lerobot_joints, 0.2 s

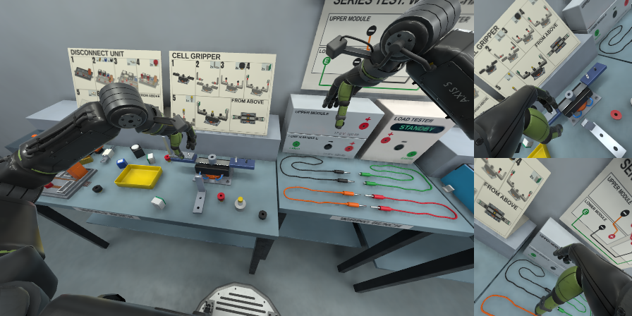R joints 97 41 -64 93 -112 96 -134, 554 -199 303, 0 0 -100, 100 0 0, 96, tips 15 -12 123, 21 106 124, 4 106 125, -13 107 122, -28 104 102. L joints 71 60 -50 124 67 -88 44, 452 228 195, 1 0 -100, -98 20 -1, 32, tips 14 -24 124, 24 -70 125, 6 -71 126, -10 -40 66, -22 -39 59. Torso joints 404. Base. Camera 104 13 527, 71 10 -70, 15 -99 0
{"right_j1.pos": 96.8, "right_j2.pos": 40.7, "right_j3.pos": -64.1, "right_j4.pos": 93.2, "right_j5.pos": -112.2, "right_j6.pos": 96.0, "right_j7.pos": -133.9, "right_grip.pos": 100, "right_thumb_x.pos": 15.0, "right_thumb_y.pos": -11.9, "right_thumb_z.pos": 123.1, "right_index_x.pos": 21.1, "right_index_y.pos": 105.6, "right_index_z.pos": 124.2, "right_middle_x.pos": 3.9, "right_middle_y.pos": 106.2, "right_middle_z.pos": 125.3, "right_ring_x.pos": -12.5, "right_ring_y.pos": 106.7, "right_ring_z.pos": 121.6, "right_little_x.pos": -28.2, "right_little_y.pos": 104.3, "right_little_z.pos": 102.2, "left_j1.pos": 70.9, "left_j2.pos": 60.5, "left_j3.pos": -50.4, "left_j4.pos": 124.2, "left_j5.pos": 67.1, "left_j6.pos": -88.1, "left_j7.pos": 44.0, "left_grip.pos": 33, "left_thumb_x.pos": 14.4, "left_thumb_y.pos": -23.8, "left_thumb_z.pos": 124.5, "left_index_x.pos": 23.8, "left_index_y.pos": -70.2, "left_index_z.pos": 125.3, "left_middle_x.pos": 6.2, "left_middle_y.pos": -70.7, "left_middle_z.pos": 125.5, "left_ring_x.pos": -9.7, "left_ring_y.pos": -40.1, "left_ring_z.pos": 65.9, "left_little_x.pos": -21.5, "left_little_y.pos": -38.9, "left_little_z.pos": 59.4, "t1.pos": 404.3, "forward.pos": 0.0, "left.pos": 0.0, "turn_left.pos": 0.0}

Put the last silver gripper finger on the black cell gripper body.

{"right_j1.pos": 96.8, "right_j2.pos": 40.7, "right_j3.pos": -64.1, "right_j4.pos": 93.2, "right_j5.pos": -112.2, "right_j6.pos": 95.9, "right_j7.pos": -133.9, "right_grip.pos": 100, "right_thumb_x.pos": 14.9, "right_thumb_y.pos": -11.9, "right_thumb_z.pos": 123.1, "right_index_x.pos": 21.1, "right_index_y.pos": 105.6, "right_index_z.pos": 124.2, "right_middle_x.pos": 3.9, "right_middle_y.pos": 106.2, "right_middle_z.pos": 125.3, "right_ring_x.pos": -12.6, "right_ring_y.pos": 106.7, "right_ring_z.pos": 121.6, "right_little_x.pos": -28.2, "right_little_y.pos": 104.3, "right_little_z.pos": 102.2, "left_j1.pos": 66.7, "left_j2.pos": 56.3, "left_j3.pos": -55.6, "left_j4.pos": 130.4, "left_j5.pos": 54.9, "left_j6.pos": -94.3, "left_j7.pos": 62.8, "left_grip.pos": 33, "left_thumb_x.pos": 14.6, "left_thumb_y.pos": -23.7, "left_thumb_z.pos": 124.5, "left_index_x.pos": 23.8, "left_index_y.pos": -69.9, "left_index_z.pos": 125.3, "left_middle_x.pos": 6.2, "left_middle_y.pos": -70.1, "left_middle_z.pos": 125.6, "left_ring_x.pos": -9.7, "left_ring_y.pos": -40.2, "left_ring_z.pos": 65.7, "left_little_x.pos": -21.4, "left_little_y.pos": -38.9, "left_little_z.pos": 59.5, "t1.pos": 404.3, "forward.pos": 0.0, "left.pos": 0.0, "turn_left.pos": 0.0}
